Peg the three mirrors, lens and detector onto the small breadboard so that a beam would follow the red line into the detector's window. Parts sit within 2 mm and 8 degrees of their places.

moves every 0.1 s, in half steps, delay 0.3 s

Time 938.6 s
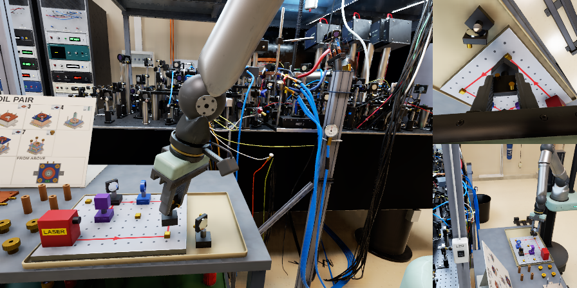C516 R478564350475595516447500415029e541431328

R500504500500502500500
R500500500
hold
hold
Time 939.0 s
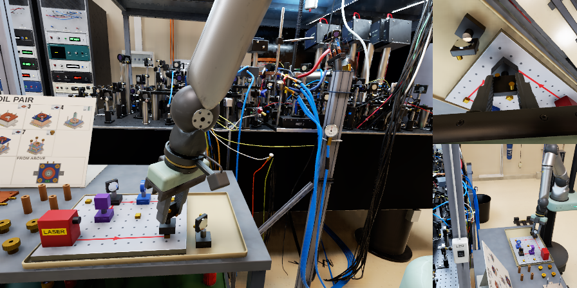C516 R478568349477596518438500421029e532432323

R500504497499502499500
R498510496
R499512499
R500510500
R500510500
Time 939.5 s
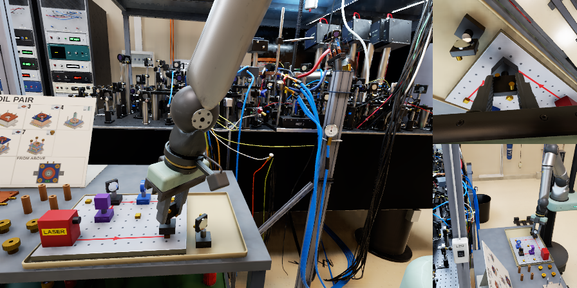C516 R478568349477596518437500422029e532433323

R500510500
R500510500
R500510500
hold
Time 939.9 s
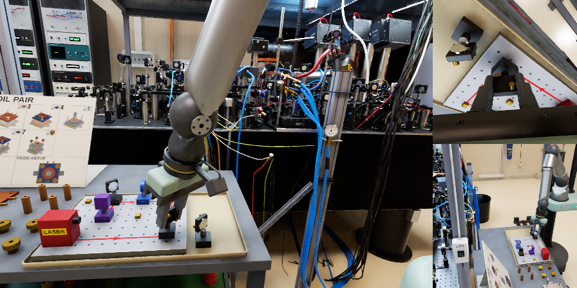C516 R477571349478596518437500422029e529434322

hold
R500504500500500500514
R500502500500500500513
hold
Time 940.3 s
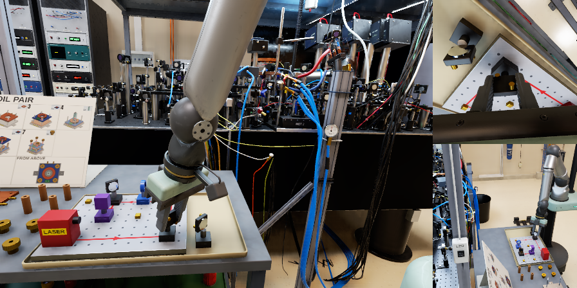C516 R477572349477596518437500422029e527435321

hold
hold
hold
R500500500
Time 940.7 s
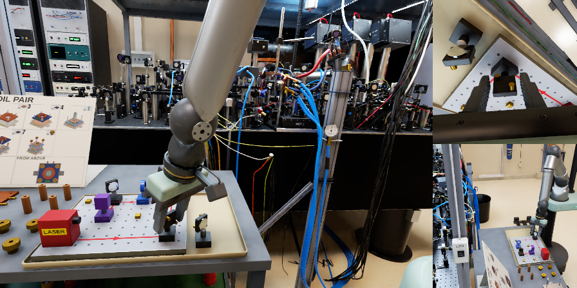C516 R477572349477596518437500422042e527435321

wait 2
R503478497
R508456497
R524450498
R542458499
R565474501
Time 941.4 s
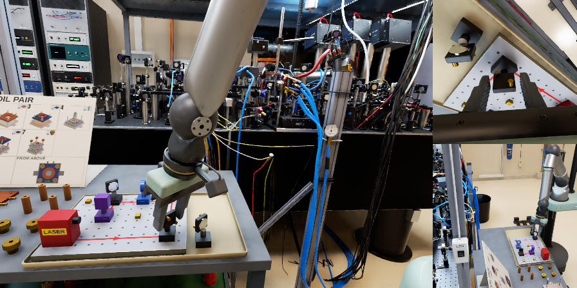C516 R478569348477596518437500422042e529434322

R579490503
R564498502
R540502502
R518504501
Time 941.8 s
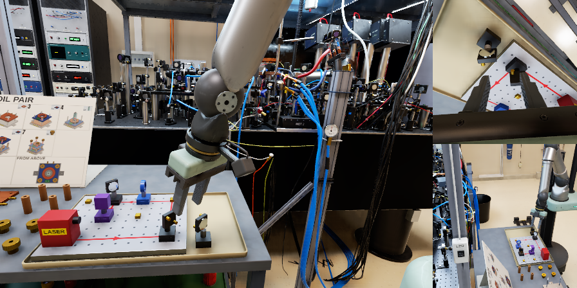C516 R489561348477596518437500422042e541426320

hold
hold
hold
R494522503
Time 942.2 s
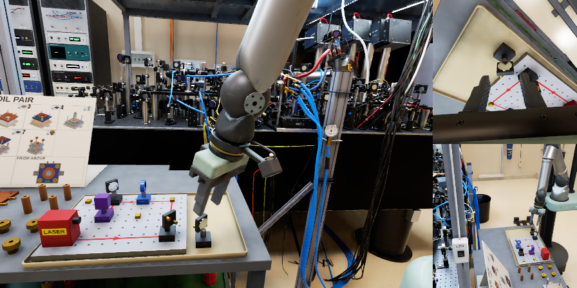C516 R497561349477596518437500422042e545424318

R489544509
R486554509
R488550510
R489536509
R495520506
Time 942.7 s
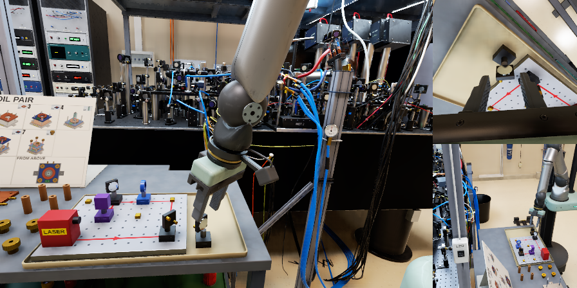C516 R496566349477596518437500422042e536427317

R497508503
hold
R501500501
R503500500500500500460
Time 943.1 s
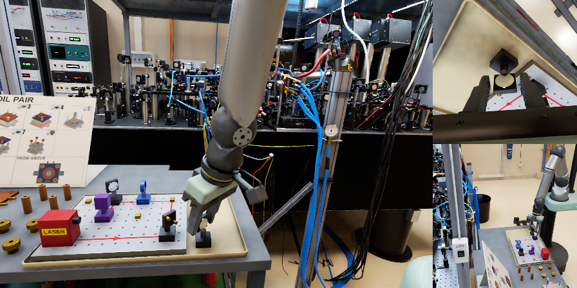C516 R494575351477596518437500422042e523433314

R500500500500500500460
R500500500500500500460
R500500500500500500490
R500500500500500500490
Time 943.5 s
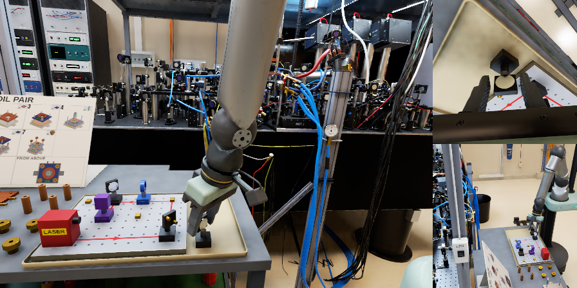C516 R494575351477596518437500422042e523434314

R500500500500500500490
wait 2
R500484500500504500500
R500468500500510500500
R497460506500522500500
R493462513500532500500
R489466520500536500500e542486517
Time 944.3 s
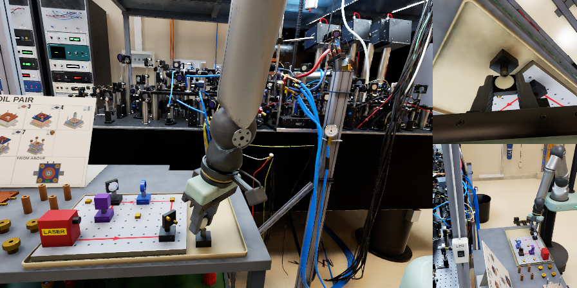C516 R493574351478596519436500423029e524433314

R487472526499538501500e529494519
R484478532499538501500e512500514
R481484535500538500500e499506510
R481488535500538500500e492510509
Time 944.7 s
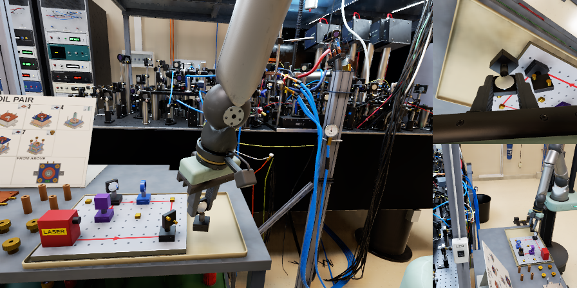C516 R492565354483596523421501439029e535428317

R480490536501538501500e486512509
R480494536503538500500
R480498536500538500500
R480498536500538500500
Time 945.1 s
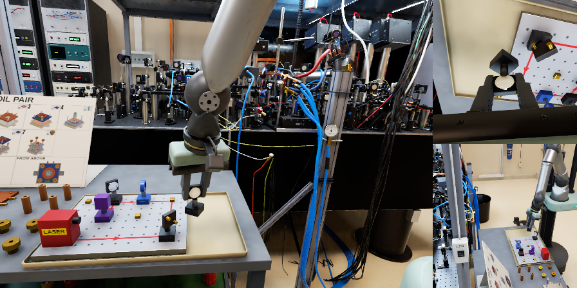C516 R489562361490596527406500465029e535429320

R480498536500538500500
R478500535500536500500
R480502536500536500500
R481502535501538501500
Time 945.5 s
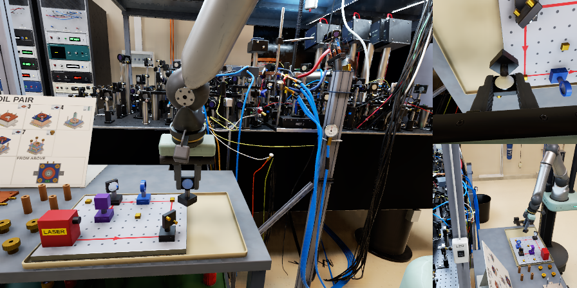C516 R484561370498596529400500494029e531433322

R481504535501538501500
R481506535500538500500
R480508533500538500500
R481514532501538499500e475540521
